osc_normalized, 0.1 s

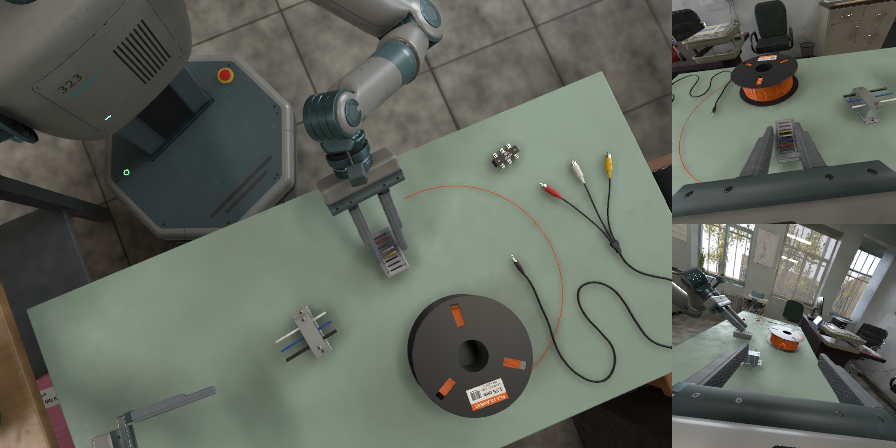R 605 -285 157, 45 88 -15, 89 -43 15, 128. L 593 102 47, 77 -26 -58, -32 -95 0, 37. Camera 563 3 953, -7 7 -99, 72 70 0

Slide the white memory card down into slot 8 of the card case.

[0.000, 0.000, 0.000, 0.000, 0.000, 0.000, -1.00, -0.002, -0.001, -0.001, -0.004, -0.004, 0.000, 1.00]
